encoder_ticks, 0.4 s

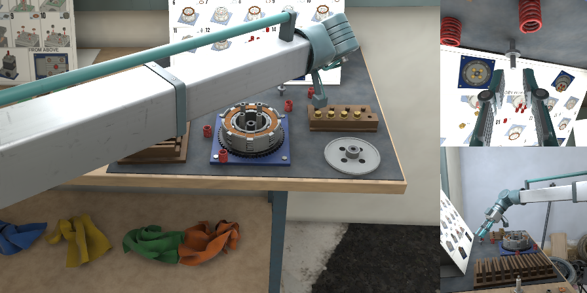R joints 46 83 228 230 45 -75 96, 825 -574 59, 61 35 -71, -49 87 0, 23. Torso joints 640. Base. Camera -12 -528 581, 74 10 -66, 9 -99 -5
2569,2996,228,230,2558,1195,3138,23,640,0,0,2048

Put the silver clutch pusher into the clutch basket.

2569,2991,228,230,2558,1199,3133,23,640,0,0,2048
